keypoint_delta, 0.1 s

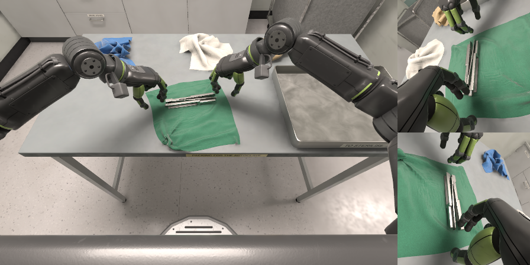R 85 446 434, 0 100 0, -93 0 37, 36, tips 15 21 125, 24 72 125, 6 73 125, -10 40 66, -22 39 59. L -138 447 389, 1 100 0, -78 1 -62, 36, tips 15 -21 124, 23 -73 126, 6 -72 125, -10 -40 66, -21 -40 59. Base. Head 0 58. Camera 1326, 0 85 53, 100 0 0

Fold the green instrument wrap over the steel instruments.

R492499540493501498506501506t500500500i500500500m500500500r500500500l500500500 L489499530507501499490501503t500500500i500500500m500500500l500500500 B500500500
